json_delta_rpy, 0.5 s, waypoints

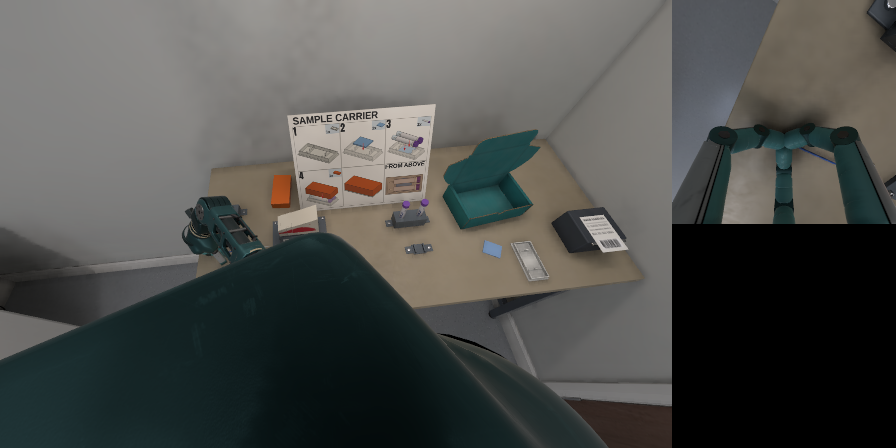R -112 515 778, 0 0 -100, 95 -33 0, 0, tips 0 -7 137, 7 4 137, -8 4 137. Base. Head 64 60. Camera 59 60 1538, 22 45 -87, 90 -44 0

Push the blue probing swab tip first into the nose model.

{"arm": {"position": {"x": 5.7, "y": 4.5, "z": 20.9}, "rotation": {"roll": -0.1, "pitch": 0.0, "yaw": 0.0}, "thumb": {"thumb_x": 0.0, "thumb_y": 4.0, "thumb_z": -2.2}, "index": {"index_x": -5.7, "index_y": -3.9, "index_z": -4.1}, "middle": {"middle_x": 6.2, "middle_y": -3.1, "middle_z": -4.2}}, "base": {"forward": 0.1, "left": 0.0, "turn_left": 0.0}}
